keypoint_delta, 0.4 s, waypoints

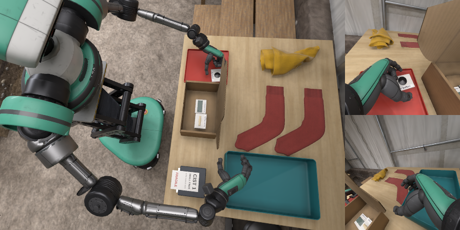R 140 805 70, 2 58 82, 99 -13 7, 64, tips 15 8 124, 21 86 126, 4 86 125, -12 87 122, -27 89 109. L 125 957 517, 0 72 -69, -100 0 -1, 47, tips 15 -4 124, 15 -89 125, 6 -44 74, -10 -41 66, -21 -40 59. Base. Camera 996, -9 95 30, 100 10 0

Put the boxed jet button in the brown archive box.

R500500500504499500496500500t500500501i500500500m500500500r500500500l500500500 L497509498496501501505501501t500500500i500500500m500500500r500500500l499500499
